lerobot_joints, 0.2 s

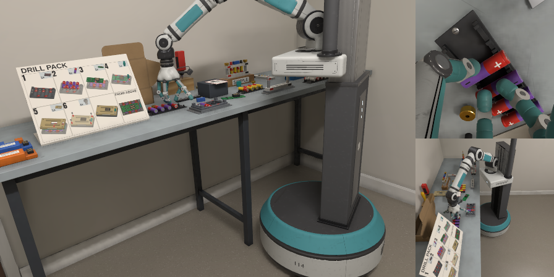R joints -36 51 76 0 53 -34, 583 380 866, 0 0 -100, 35 94 0, 27, tips 0 -22 146, 113 -37 129, 13 17 147, -13 17 147, -113 -36 129. Torso joints 668. Base. Camera -370 1470 1183, 54 -77 -34, -83 -55 -8
{"j1.pos": -35.9, "j2.pos": 50.5, "j3.pos": 76.2, "j4.pos": 0.2, "j5.pos": 53.3, "j6.pos": -33.9, "grip.pos": 17, "thumb_x.pos": 0.0, "thumb_y.pos": -21.6, "thumb_z.pos": 146.2, "index_x.pos": 112.6, "index_y.pos": -36.7, "index_z.pos": 129.1, "middle_x.pos": 12.8, "middle_y.pos": 17.2, "middle_z.pos": 146.9, "ring_x.pos": -12.8, "ring_y.pos": 17.1, "ring_z.pos": 147.1, "little_x.pos": -113.3, "little_y.pos": -36.5, "little_z.pos": 128.8, "t1.pos": 668.0, "forward.pos": 0.0, "left.pos": 0.0, "turn_left.pos": 0.0}

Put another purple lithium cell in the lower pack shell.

{"j1.pos": -35.9, "j2.pos": 52.0, "j3.pos": 76.0, "j4.pos": 0.2, "j5.pos": 51.8, "j6.pos": -33.9, "grip.pos": 17, "thumb_x.pos": 0.0, "thumb_y.pos": -21.5, "thumb_z.pos": 146.2, "index_x.pos": 113.2, "index_y.pos": -37.0, "index_z.pos": 129.5, "middle_x.pos": 12.8, "middle_y.pos": 17.3, "middle_z.pos": 147.0, "ring_x.pos": -13.0, "ring_y.pos": 17.3, "ring_z.pos": 147.1, "little_x.pos": -113.3, "little_y.pos": -36.4, "little_z.pos": 129.0, "t1.pos": 668.1, "forward.pos": 0.0, "left.pos": 0.1, "turn_left.pos": 0.0}
